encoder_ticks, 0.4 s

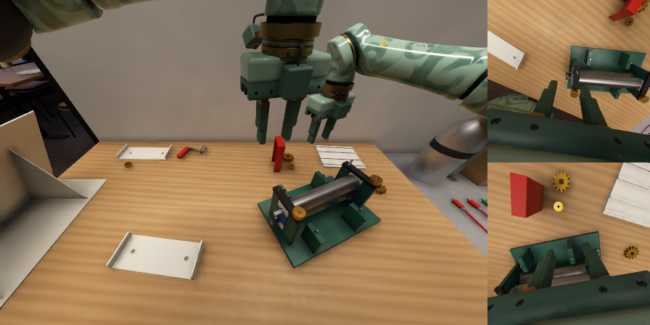R joints 121 31 -102 72 -113 114 -23, 608 -216 181, 0 -1 -100, 42 -91 1, 44. L joints 138 2 -95 79 -93 115 -126, 448 -50 290, 0 0 -100, 27 -96 0, 37. Torso joints 228. Base. Head 1 42. Camera 199 1 447, 74 1 -67, 1 -100 0
3427,2399,892,2872,763,3349,1791,44,3618,2069,972,2942,990,3357,617,37,228,0,0,2048,2056,2529

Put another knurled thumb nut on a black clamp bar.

3367,2289,851,2715,811,3259,1244,44,3618,2069,972,2942,990,3357,617,37,228,0,0,2048,2055,2529
